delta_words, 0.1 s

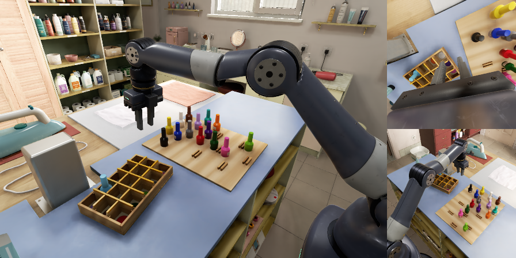R -149 339 601, -7 100 5, 67 1 74, 30. Base. Camera 492, 1 51 86, 100 -2 0

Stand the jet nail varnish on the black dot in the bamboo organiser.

R right 24 down 8 away 47 cw 1 tipright 1 B500500500
